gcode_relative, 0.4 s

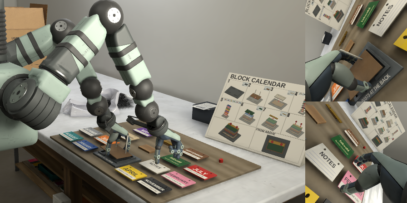R 504 -220 71, 1 0 -100, 100 0 1, 67, tips 13 0 104, 19 79 105, 5 79 105, -8 34 56. L 453 -9 39, -5 14 -99, -100 0 5, 64, tips 13 -2 105, 20 -78 106, 5 -78 105, -8 -36 47. Base. Camera -303 -1130 566, 61 75 -25, 78 -62 4

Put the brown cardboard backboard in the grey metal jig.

T1 G91 G1 X0.3 Y0.8 Z0.0 A0.0 B0.0 C0.0 S67.2
T2 G91 G1 X0.6 Y-2.6 Z-5.7 A0.0 B0.4 C0.1 S49.0
T2 M100 (thumb) 0.2 2.6 -0.4
T2 M100 (middle) 0.1 -1.3 0.1
